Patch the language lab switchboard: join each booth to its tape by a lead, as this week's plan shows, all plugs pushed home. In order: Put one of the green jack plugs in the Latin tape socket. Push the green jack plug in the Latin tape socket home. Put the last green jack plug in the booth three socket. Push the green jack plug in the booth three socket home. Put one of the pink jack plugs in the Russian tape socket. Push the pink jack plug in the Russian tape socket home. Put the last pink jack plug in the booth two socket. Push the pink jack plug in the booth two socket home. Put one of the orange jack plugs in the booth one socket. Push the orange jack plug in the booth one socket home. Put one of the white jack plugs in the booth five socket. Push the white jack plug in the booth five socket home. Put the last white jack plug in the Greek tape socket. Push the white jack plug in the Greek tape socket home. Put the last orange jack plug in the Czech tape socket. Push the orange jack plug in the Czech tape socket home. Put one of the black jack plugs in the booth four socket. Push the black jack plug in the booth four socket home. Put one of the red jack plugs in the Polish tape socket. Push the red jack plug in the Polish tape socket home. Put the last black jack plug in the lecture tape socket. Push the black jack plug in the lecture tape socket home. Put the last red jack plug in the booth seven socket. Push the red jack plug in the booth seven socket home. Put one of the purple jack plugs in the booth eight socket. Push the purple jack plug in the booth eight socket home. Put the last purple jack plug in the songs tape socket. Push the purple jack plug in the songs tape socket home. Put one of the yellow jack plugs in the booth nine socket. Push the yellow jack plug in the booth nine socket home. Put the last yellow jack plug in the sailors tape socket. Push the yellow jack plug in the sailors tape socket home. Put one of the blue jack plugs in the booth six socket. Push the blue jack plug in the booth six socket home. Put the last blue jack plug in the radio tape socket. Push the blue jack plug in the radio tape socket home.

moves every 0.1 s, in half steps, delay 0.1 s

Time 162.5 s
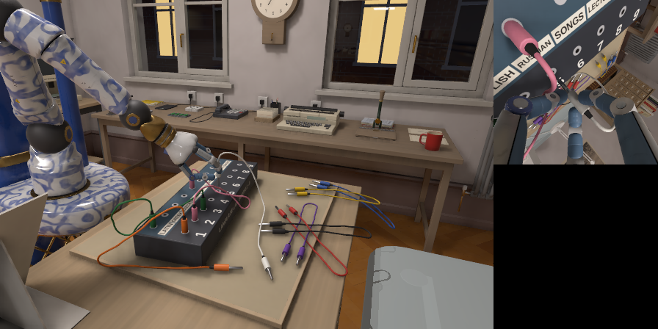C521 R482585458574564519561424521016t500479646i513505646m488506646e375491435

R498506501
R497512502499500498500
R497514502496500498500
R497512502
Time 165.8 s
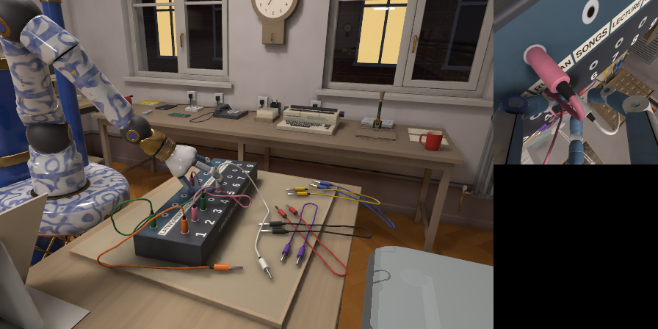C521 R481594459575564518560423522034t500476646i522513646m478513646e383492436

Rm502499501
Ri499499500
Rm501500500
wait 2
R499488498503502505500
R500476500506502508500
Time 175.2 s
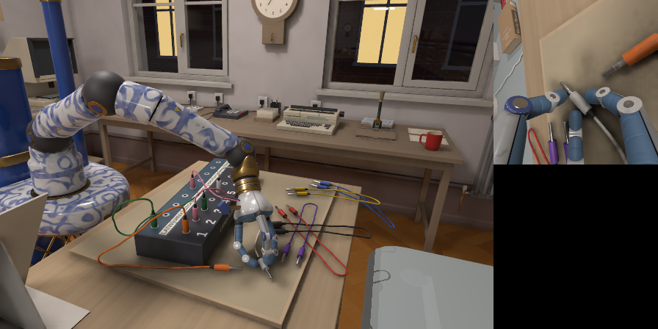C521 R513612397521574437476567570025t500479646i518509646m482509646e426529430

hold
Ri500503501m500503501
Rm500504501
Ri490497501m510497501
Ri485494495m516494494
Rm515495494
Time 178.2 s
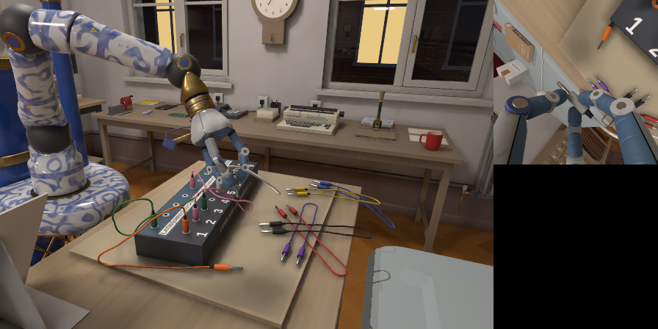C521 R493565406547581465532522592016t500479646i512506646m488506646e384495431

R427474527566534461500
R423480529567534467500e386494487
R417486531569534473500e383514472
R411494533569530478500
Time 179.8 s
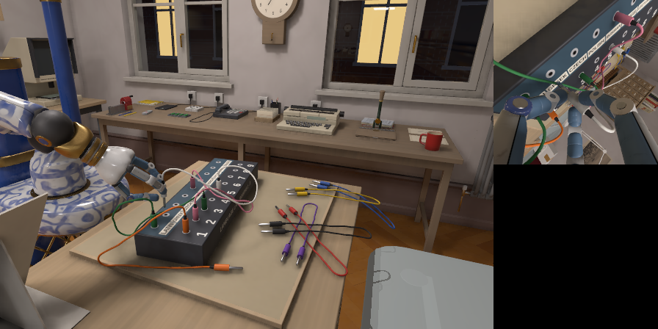C521 R452584424573564523561423519016t500479646i512506646m488506646e329515415

R500502500
hold
hold
hold
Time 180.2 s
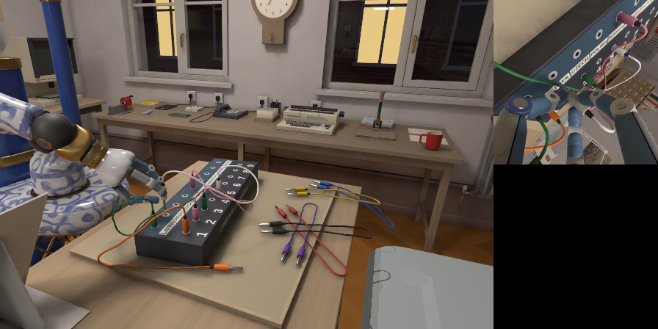C521 R452585424573564523561423519016t500479646i512506646m488506646e330515414

R501510502502500499500
R501518502503500501500
R503516493503500501500
R504510485
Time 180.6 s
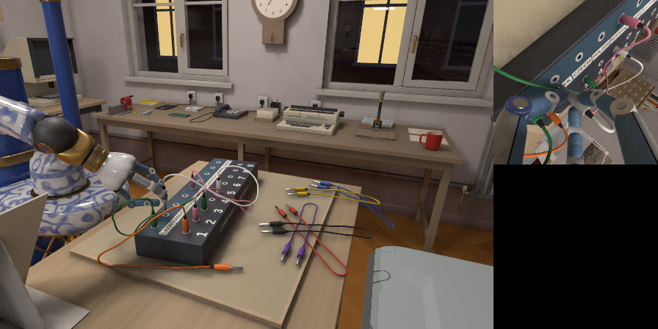C521 R452588424573564524562423518016t500479646i512506646m488506646e331516413

R504504481
R503500479
R503500479
R504500481
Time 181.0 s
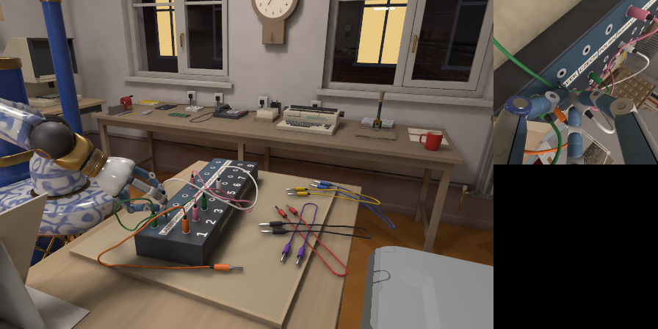C521 R453589420573564524561423518016t500479646i512506646m488506646e331519411

R503498491
R501496504
R496496515
R494498523
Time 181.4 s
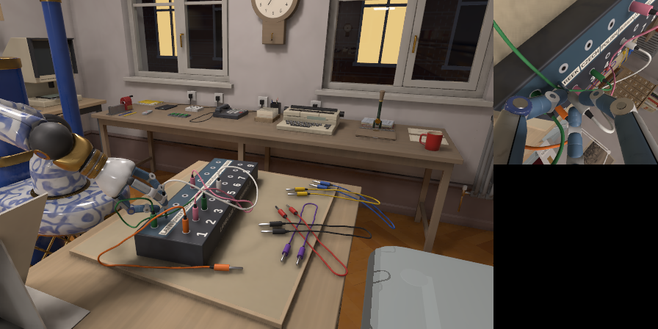C521 R453588419573564524561423518016t500479646i512506646m488506646e331520410

R493498526
R495498525
hold
R499500506
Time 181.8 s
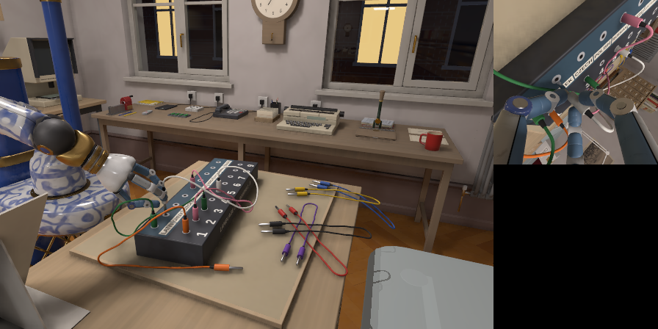C521 R452588425573564524561423518016t500479646i512506646m488506646e331517413

hold
hold
hold
R501500497
R502502499501500502500
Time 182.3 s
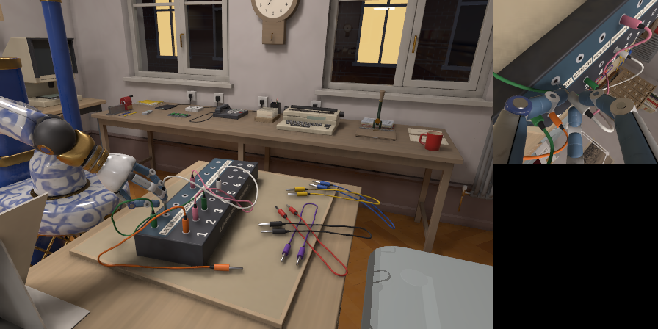C521 R452588425573564524561423518016t500479646i512506646m488506646e331517413

R500506500
R500506500
R500506500
R500506500
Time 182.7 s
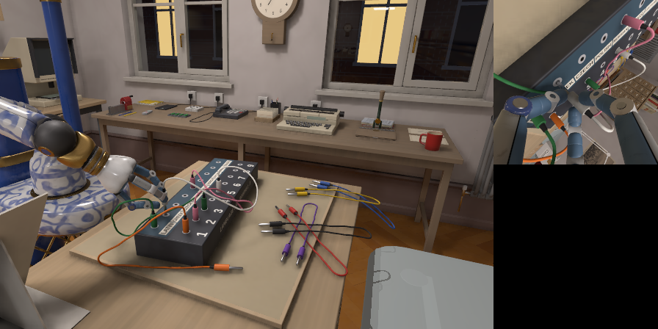C521 R452589424573564524562423517016t500479646i512506646m488506646e331517412

R500506500
hold
hold
hold
R500504500
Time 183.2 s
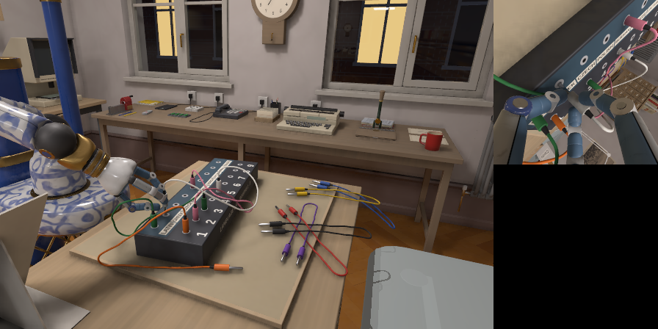C521 R452590424573564524562423517016t500479646i512506646m488506646e332517412

R498510501
R498512501499500498500
R500512500
R500514500
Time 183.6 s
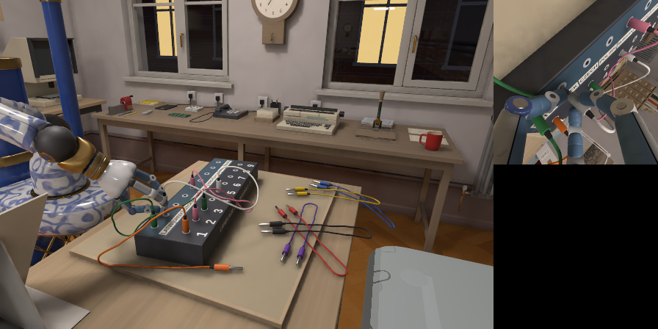C521 R452592425573564524561423518017t500479646i512507646m488507646e332518411

R500516500
hold
hold
hold
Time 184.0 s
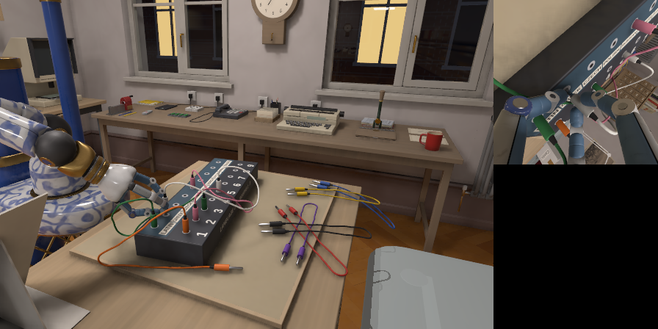C521 R452594424573564524561423518018t500479646i512508647m488509647e332519411

hold
hold
R501496502
R503492501
hold
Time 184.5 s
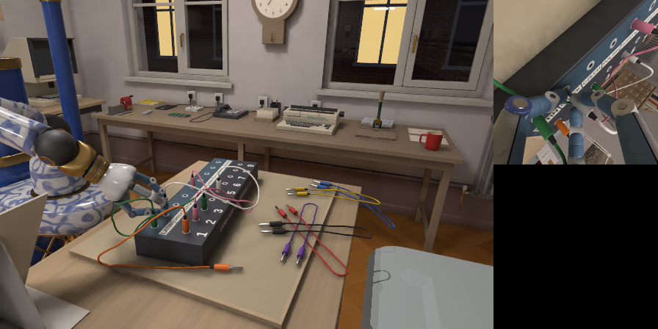C521 R452594425573564524561423518017t500479646i512507646m488507647e332519411

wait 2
Rt500494500i509505499m491505499
hold
Ri509505498m491505498
Ri507505500m493504500
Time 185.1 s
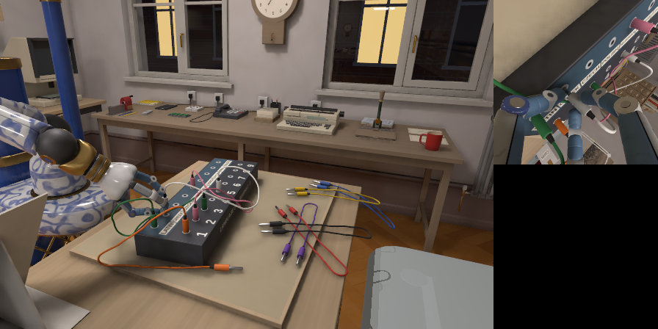C521 R452593425573564524561423518029t500474646i519509645m482509645e332518411

Ri501502501m498502501
Ri499501502m501501502
hold
Ri498499501
hold
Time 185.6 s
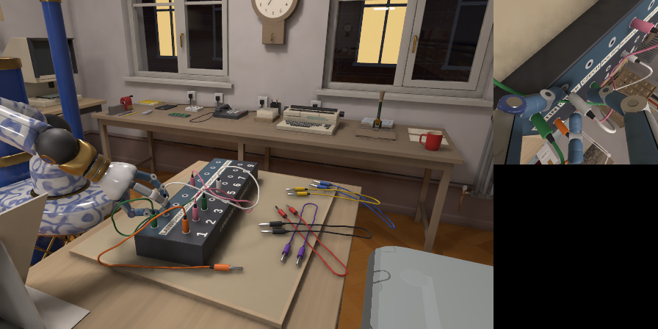C521 R452593425573564524561423518034t500473646i521512646m479512646e332518411

hold
hold
R500486500498500504500
R503474501496498505500
R504470502496498505500
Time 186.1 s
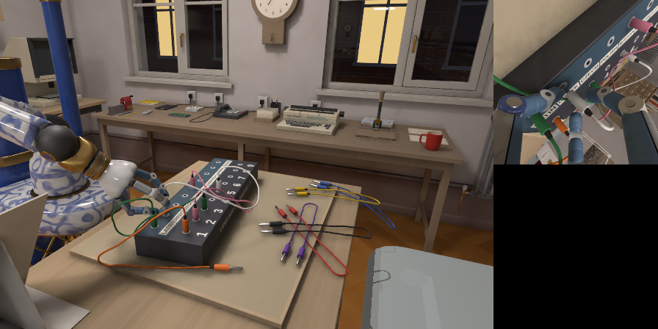C521 R452591425572565524563424519033t500473646i520511647m480512647e333517412

R503472501496500505500
R502482499498500504500
hold
hold
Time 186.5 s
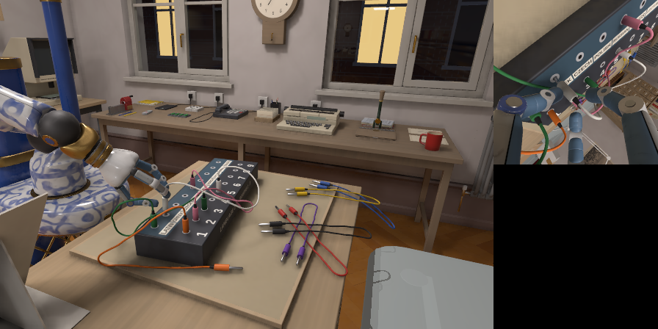C521 R452587425570568523565427521033t500473646i520511647m480512647e334512415

hold
Ri492496500m509495500
Ri489494499m510494500
Ri488494498m511494499
Ri489494497m511493497
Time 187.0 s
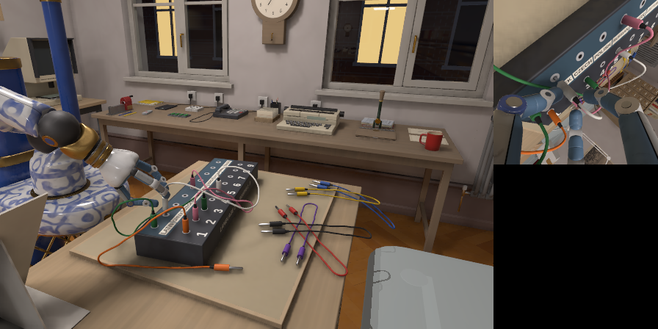C521 R452587424570568523565427521025t500473646i515508647m485509647e334512415

hold
Ri492495497m509495496
R500500500i488494495m513493494
Ri485493493m516493492
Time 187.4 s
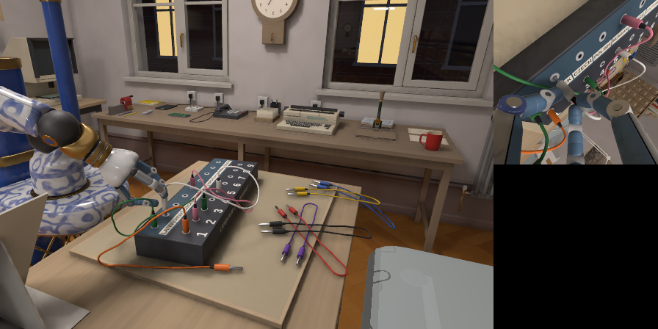C521 R452586424570568523565427521014t500473646i508504646m491504646e334512415

Ri484494492m517494491
Ri481494489m520494488
Ri479496487m522496487
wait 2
R501508502
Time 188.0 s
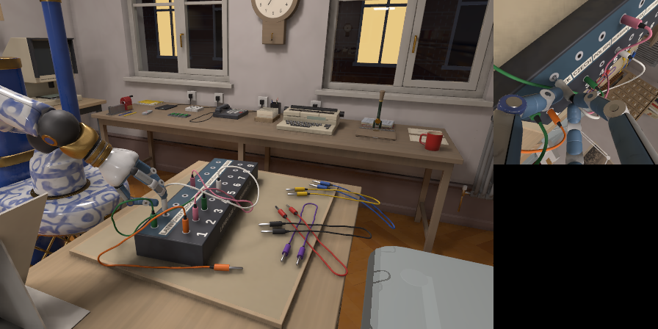C521 R452586425570568523565427521012t500473646i507502646m492502646e333512415

R502514503
R502516503
R501516502i495500496m507499495
R501520502i492498494m511497493
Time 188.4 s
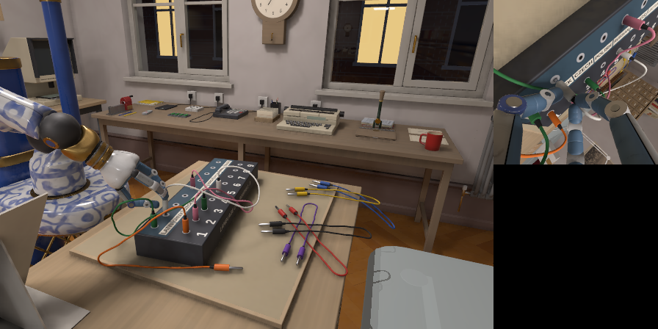C521 R453588425570568522564426521014t500473646i508505646m492505647e334513414

R504522502i489496492m513495491
R504522502i484491490m517490488
R504522502i486490492m515488489
R504524502i489489495m514487491
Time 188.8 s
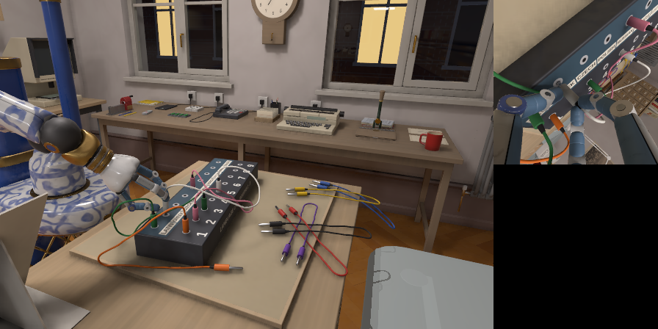C521 R453590425571567522564426520016t500473646i509506645m492506645e335513413

R502526503
Ri491492498m508493499
Ri489494497m509494498
Ri488495497m510495499
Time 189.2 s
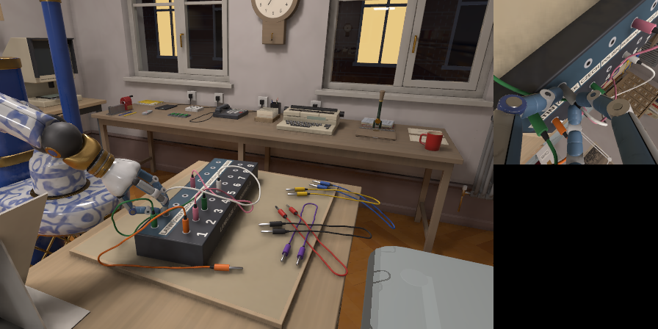C521 R453592425570567523564426520015t500473646i509504646m492503646e336514413

Ri485494494m513494495
Ri482493490m517493492
Ri480492488m519492488
R505510504t500507500i497500495m495503497
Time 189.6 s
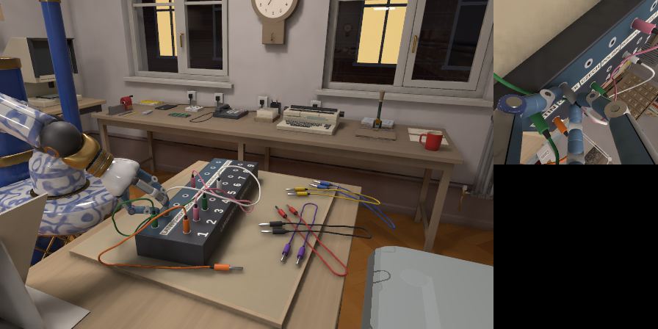C521 R452592425570567522564426520014t500473646i509505648m492504648e336514413

R501500502t500505500i513508498m486509498
R500490500t500503500i516509498m485510498
R499484498i515509500
R497490499i505503501m497502501
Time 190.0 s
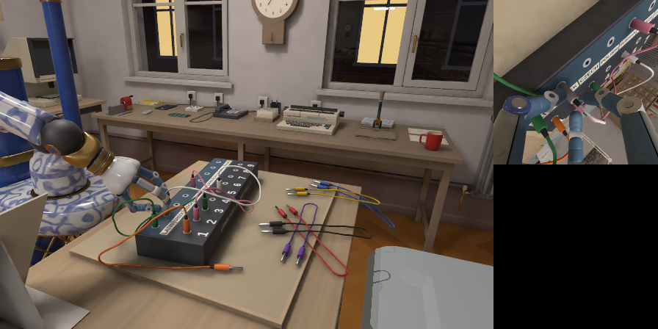C521 R453591425570568523565427521029t500478646i519511645m480512645e335513414

R492492498i499499501m502499501
R485488496i497498501m503498501
R473476492i497498501
R463466488
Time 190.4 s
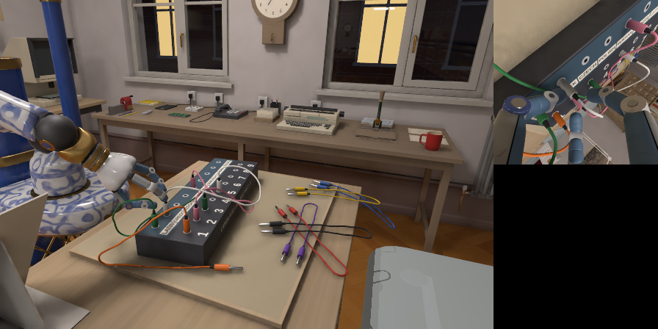C521 R449587424570568522565427521030t500478646i520512646m480512646e330513416

R460460486
R463462488
R477478494
hold
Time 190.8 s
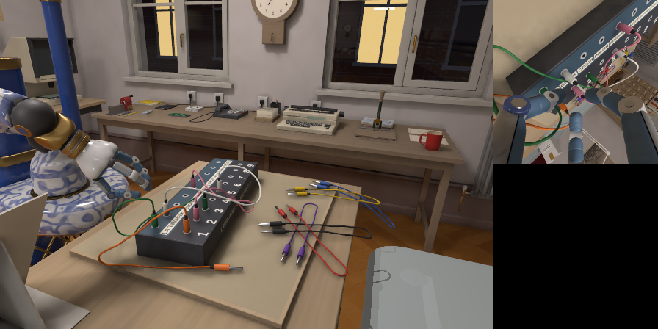C521 R441580422570568522565427521029t500478646i519511647m480512646e321515421

R502500499
hold
R502498499498498501500t500502500i499499499m502499500
R508486497488492501500t500503499i496497498m503498499
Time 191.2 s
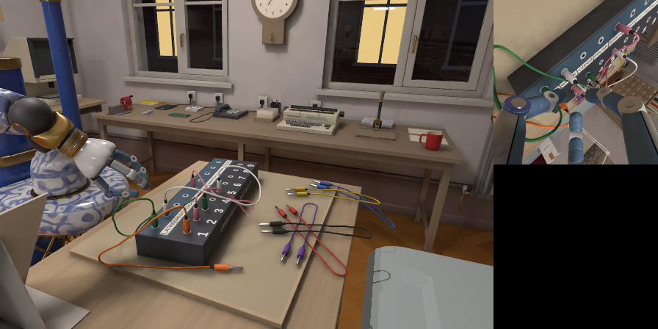C521 R442580421570568523565427521029t500478646i519511647m480512646e321515421

R517472493476482499500t500507497i489494495m509495496
R531458489462470501500t500501500i499499500m501499500
R543448486449460503500t500504499i495497498m505497498
R554454483442452503500t500497502i505503503m496502503
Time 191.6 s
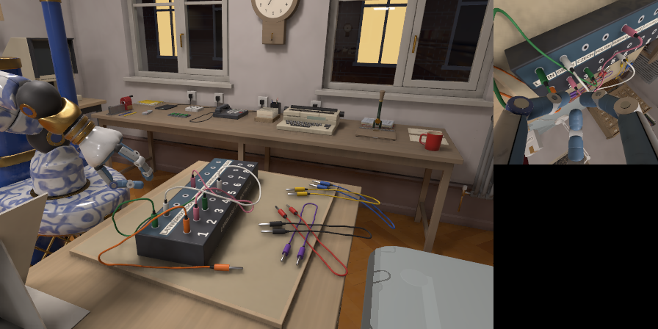C521 R446573419565573519560435547018t500482645i513507644m485509645e325512421

R559468480441448505500
R564484477442446507500
R567494477443444509500
R568498476447442511500
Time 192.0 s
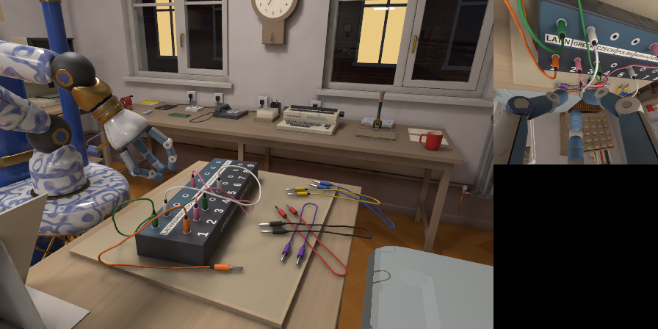C521 R459567415556582509533468589024t500480647i517510647m482510647e341507416

R567500475448442513500
R568502476450440514500
R568502476451438516500
R568502476454438518500
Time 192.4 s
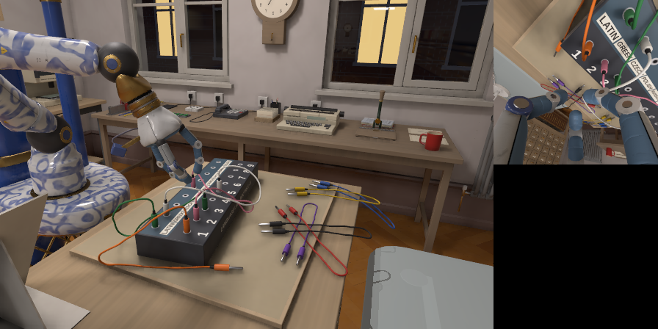C521 R476567408543590498484510598024t500480647i517510647m482510647e367509410

R567502477457438519500
R560514479462442518500
R553530482468450517500
R541554485476460514500
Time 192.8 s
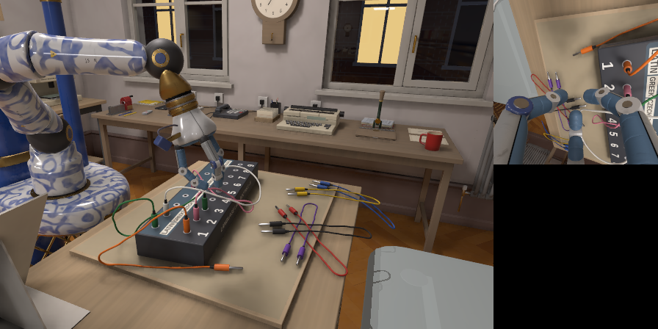C521 R488570403533594489442529576024t500480647i517510647m482510647e386515410

R530572487482470512500e545540489
R522584490485476510500
R522588493488478508500
R517584496490482507500
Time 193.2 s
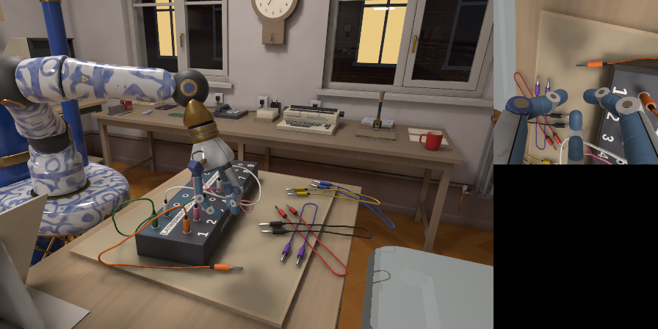C521 R494585401528595485427531561024t500480647i517510647m482510647e394521408

R512572497493486507500
R508552497495490503500
R503532498e507518493
R500514500e501512494
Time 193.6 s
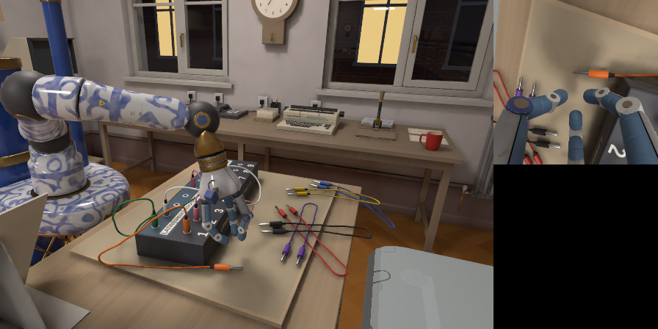C521 R496600400526595483420531552024t500480647i517510647m482510647e399528407

R500504500500500500500
hold
hold
Rt500486500i501501500
hold
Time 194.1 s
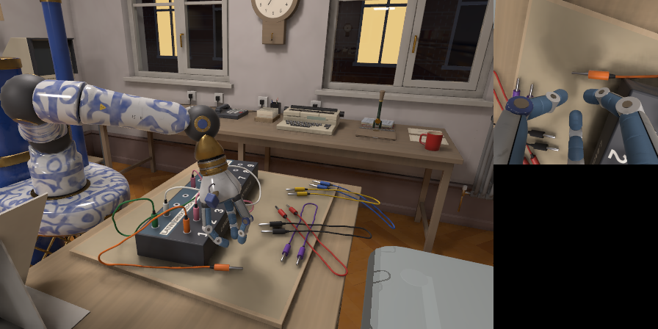C521 R496600400526595483420531552024t500480647i517510647m482510647e399529406

hold
hold
hold
hold
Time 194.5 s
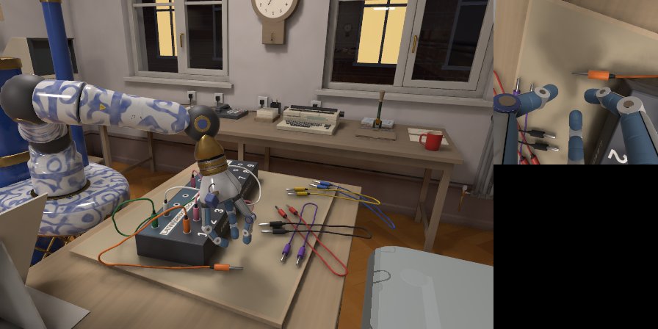C521 R496600400526595483420531552035t500466647i518511647m482510647e399529406

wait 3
R493504490
R487506480
R483508475500498500500
R484508477
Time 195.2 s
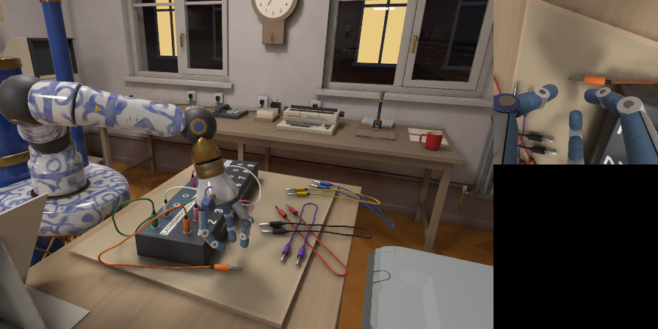C521 R494601398526595483420531552035t500466647i518511647m482510647e398529406

R484510477
R486512478500498500500
R491520487
R497530495
